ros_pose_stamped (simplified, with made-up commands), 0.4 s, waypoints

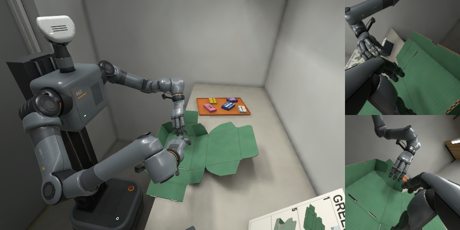R 591 -185 982, 19 40 -90, -2 91 40, 96, tips 17 -13 122, 29 106 124, 6 107 125, -18 107 121. L 562 49 951, 34 -7 -94, 4 100 -6, 80, tips 17 2 123, 28 -95 125, 6 -95 125, -17 -95 121. Base. Camera 678 -671 1483, -18 83 -53, 98 20 -3
right_pose: {position: {x: 0.5907, y: -0.1853, z: 0.9817}, orientation: {x: 0.010, y: 0.974, z: 0.206, w: 0.098}}
right_gripper: {position: 0.0960}
right_thumb: {thumb_x: 0.0170, thumb_y: -0.0132, thumb_z: 0.1218}
right_index: {index_x: 0.0291, index_y: 0.1059, index_z: 0.1235}
right_middle: {middle_x: 0.0056, middle_y: 0.1072, middle_z: 0.1247}
right_ring: {ring_x: -0.0180, ring_y: 0.1075, ring_z: 0.1212}
left_pose: {position: {x: 0.5617, y: 0.0489, z: 0.9507}, orientation: {x: 0.017, y: 0.985, z: -0.031, w: 0.171}}
left_gripper: {position: 0.0802}
left_thumb: {thumb_x: 0.0167, thumb_y: 0.0019, thumb_z: 0.1235}
left_index: {index_x: 0.0280, index_y: -0.0948, index_z: 0.1247}
left_middle: {middle_x: 0.0056, middle_y: -0.0949, middle_z: 0.1245}
left_ring: {ring_x: -0.0169, ring_y: -0.0950, ring_z: 0.1208}
base: {forward: 0.0000, left: 0.0000, turn_left: 0.000}

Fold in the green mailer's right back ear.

right_pose: {position: {x: 0.6540, y: -0.1878, z: 0.9184}, orientation: {x: 0.013, y: 0.964, z: 0.255, w: 0.075}}
right_gripper: {position: 0.0957}
right_thumb: {thumb_x: 0.0173, thumb_y: -0.0126, thumb_z: 0.1216}
right_index: {index_x: 0.0287, index_y: 0.1059, index_z: 0.1236}
right_middle: {middle_x: 0.0056, middle_y: 0.1069, middle_z: 0.1246}
right_ring: {ring_x: -0.0181, ring_y: 0.1066, ring_z: 0.1212}
left_pose: {position: {x: 0.5790, y: 0.0398, z: 0.8765}, orientation: {x: 0.020, y: 0.984, z: -0.031, w: 0.172}}
left_thumb: {thumb_x: 0.0175, thumb_y: 0.0011, thumb_z: 0.1235}
left_index: {index_x: 0.0278, index_y: -0.0950, index_z: 0.1243}
left_middle: {middle_x: 0.0056, middle_y: -0.0950, middle_z: 0.1245}
left_ring: {ring_x: -0.0171, ring_y: -0.0949, ring_z: 0.1208}
